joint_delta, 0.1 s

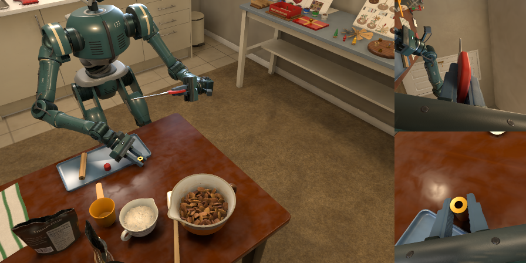R joints 43 32 -48 77 -122 38 -9, 650 -147 25, 66 48 -58, 58 -81 -1, 21. L joints 29 18 -10 78 -55 74 -10, 532 107 203, 13 -95 28, -38 21 90, 10. Torso joints 323. Base. Camera 1492 -476 922, -62 45 -65, 60 80 -1

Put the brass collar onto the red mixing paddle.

R499502501507495503507479 L500500500500500500500490 B500500500
